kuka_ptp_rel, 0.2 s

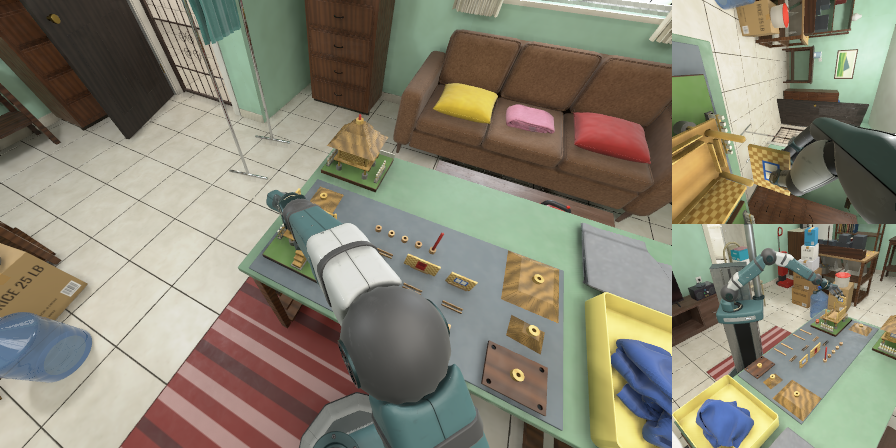R joints -96 48 78 -3 -59, 0 764 212, 46 56 -69, -76 65 2, 1, tips 15 38 124, 21 54 125, 4 53 126. Torso joints 655. Base. Head 72 54. Camera -37 242 803, 18 55 -81, 95 -32 0

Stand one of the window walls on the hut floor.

PTP_REL {A1 -0.02, A2 0.37, A3 0.32, A4 -1.14, A5 -0.16}
GRIP(0.0)
